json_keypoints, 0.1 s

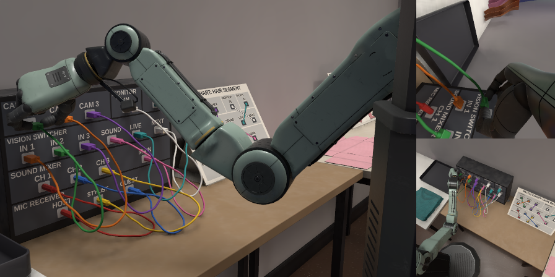R 199 725 1035, 46 60 -65, -77 64 4, 7, tips 21 37 129, 24 72 131, 8 54 76, -13 52 67. Base. Camera -597 243 1205, 96 15 -22, 16 -99 0
{"arm": {"points": [143.8, 653.0, 1113.5, 209.6, 716.4, 1034.6, 189.1, 733.4, 1035.7], "thumb": [21.3, 37.2, 129.2], "index": [24.5, 71.7, 131.3], "middle": [8.3, 54.1, 75.6], "ring": [-13.4, 52.1, 67.3]}, "base": [0.0, 0.0, 0.000]}

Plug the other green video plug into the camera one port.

{"arm": {"points": [147.6, 651.0, 1113.8, 207.9, 718.4, 1034.4, 192.1, 730.7, 1035.3], "thumb": [23.2, 48.3, 125.0], "index": [26.6, 60.9, 125.5], "middle": [8.3, 54.1, 75.7], "ring": [-13.4, 52.1, 67.4]}, "base": [0.1, 0.0, 0.000]}
